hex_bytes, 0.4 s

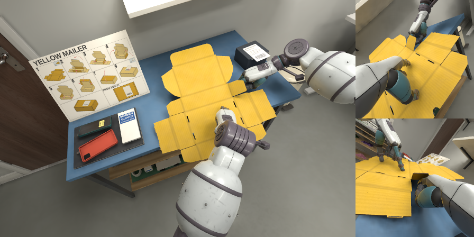R 238 652 555, -30 95 -1, -95 -30 -3, 0, tips 36 102 107, 32 156 140, 8 54 93. L 102 637 340, -12 99 11, -7 10 -99, 47, tips 20 -41 151, 31 -161 136, 8 -54 93. Base. Camera 1426, -10 83 55, 99 12 0

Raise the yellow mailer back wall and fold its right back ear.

7EA7FE80A800800800FFF8008008008008008008008008007DF7E67A257691C84B9EB80D7FB7F3800800800800800800800800800
